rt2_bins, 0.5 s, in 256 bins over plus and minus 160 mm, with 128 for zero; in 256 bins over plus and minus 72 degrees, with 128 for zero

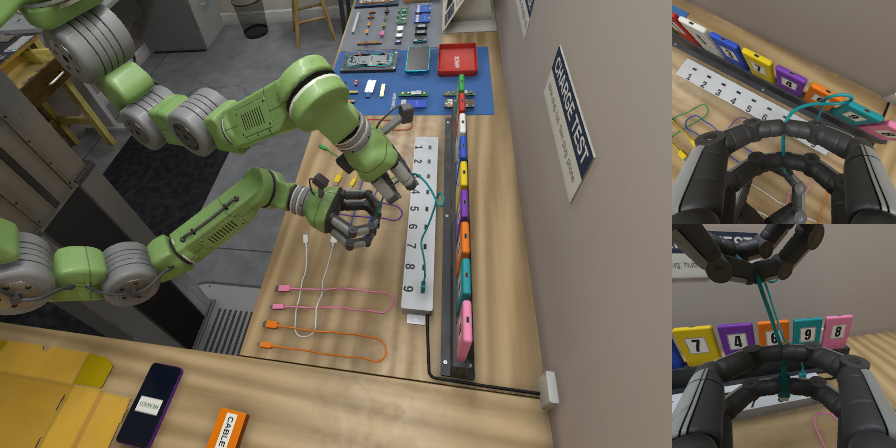R 638 22 164, 97 -19 -15, -19 -98 2, 0, tips 18 -5 129, 18 4 130, -18 10 128, -18 -10 129. L 675 53 250, 43 22 -87, 45 -89 0, 0, tips 18 7 131, 18 -6 131, -18 -5 131, -18 6 131. Base. Camera 712 -423 756, -21 58 -78, 98 17 -14

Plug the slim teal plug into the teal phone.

0 128 128 128 128 128 128 255 128 127 129 128 128 129 128 128 130 128 128 129 128 128 128 128 128 128 154 128 158 139 128 95 141 128 94 141 128 161 141 128 128 128
